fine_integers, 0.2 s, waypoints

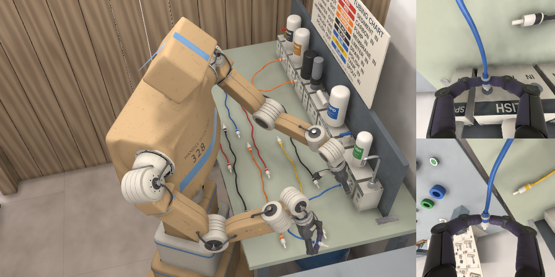R 513 -124 98, 41 0 -91, 9 100 4, 9, tips 0 -14 129, 0 12 130. L 564 161 61, 30 17 -94, -48 88 0, 8, tips 0 13 129, 0 -11 129. Base. Camera 482 -883 1428, -26 62 -74, 95 31 -7
51266,-12415,9812,1319,27161,295,925,0,-1371,12949,0,1214,12998,56419,16123,6140,-6925,27098,1264,837,0,1350,12897,0,-1147,12929,0,0,0

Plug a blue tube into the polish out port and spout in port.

51236,-12317,9841,1446,27129,269,0,0,-819,12673,0,383,12557,57356,16572,6168,-6916,27074,1236,0,0,54,12102,0,847,11635,32,-61,-7
